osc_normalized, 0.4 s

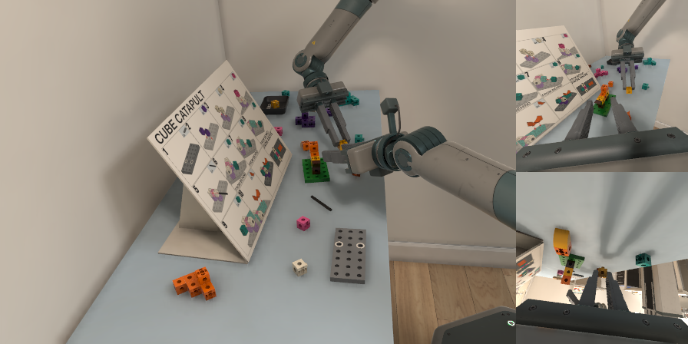R 322 -475 46, 1 85 -52, -100 1 0, 19. L 398 -333 96, 18 -89 -41, -98 -19 0, 42. Base. Camera 763 465 584, -19 -84 -51, -96 28 -10

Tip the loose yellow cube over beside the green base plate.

[-0.002, 0.002, -0.099, 0.015, 0.003, 0.008, 1.00, 0.000, 0.000, 0.000, 0.000, 0.000, 0.000, 0.35, 0.000, 0.000, 0.000]
